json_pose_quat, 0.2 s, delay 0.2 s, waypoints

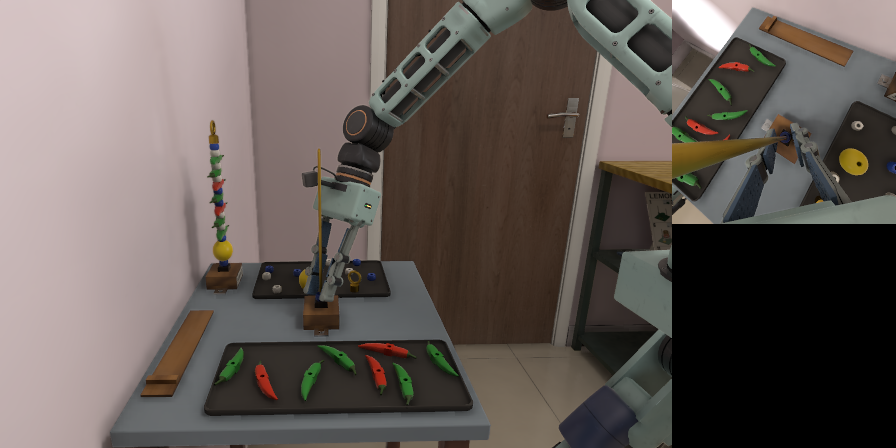R 543 -231 825, 32 27 -91, 64 -77 0, 26. Camera 598 501 1170, -10 -95 -30, -99 11 0
{"arm": {"position": [0.543, -0.231, 0.825], "rotation": [0.072, -0.918, -0.334, -0.203], "gripper": 0.026}}

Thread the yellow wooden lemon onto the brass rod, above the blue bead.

{"arm": {"position": [0.532, -0.240, 0.835]}}
